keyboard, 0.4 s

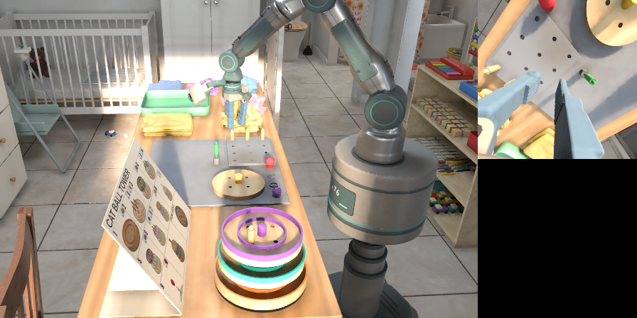R -18 685 1549, 1 100 0, -83 0 -56, 30. Base. Camera 823, 0 47 88, 100 -1 0

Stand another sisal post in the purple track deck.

> a6 f24 w87 q7
